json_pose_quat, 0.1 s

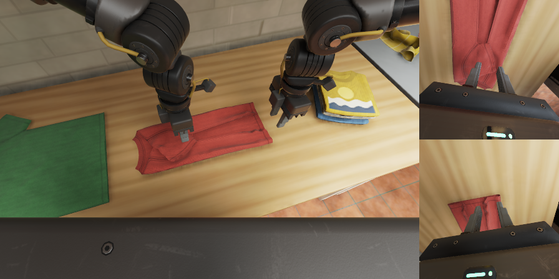R 462 -202 102, 0 0 -100, -96 -29 0, 34. L 408 74 112, 0 0 -100, -96 -29 0, 35. Base. Head 0 60. Camera 117 0 577, 50 0 -87, 0 -100 0
{"right": {"position": [0.462, -0.202, 0.102], "rotation": [0.001, -0.804, 0.594, -0.001], "gripper": 0.034}, "left": {"position": [0.408, 0.074, 0.112], "rotation": [0.000, -0.805, 0.594, -0.001], "gripper": 0.035}, "base": [0.000, 0.000, 0.000], "head": [0.000, 1.052]}

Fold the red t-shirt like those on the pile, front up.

{"right": {"position": [0.462, -0.202, 0.101]}, "base": [0.000, 0.000, -0.018], "head": [-0.003, 1.051]}
